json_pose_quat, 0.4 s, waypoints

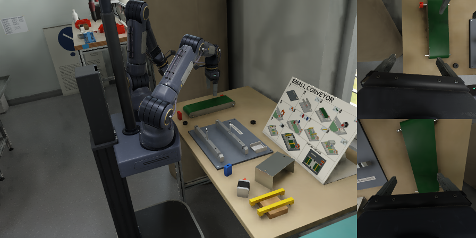R 472 190 133, -5 0 -100, 11 99 0, 110. L 310 340 174, 47 -5 -88, -9 -100 0, 110. Base. Camera -131 -1217 789, 23 85 -47, 94 -32 -11
{"right": {"position": [0.472, 0.190, 0.133], "rotation": [0.027, -0.058, -0.998, 0.000], "gripper": 0.110}, "left": {"position": [0.310, 0.340, 0.174], "rotation": [0.013, 0.969, -0.044, 0.242], "gripper": 0.110}, "base": [0.000, 0.000, 0.000]}

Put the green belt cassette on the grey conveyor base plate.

{"right": {"position": [0.479, 0.225, 0.139], "rotation": [0.001, 0.012, -1.000, 0.000]}}
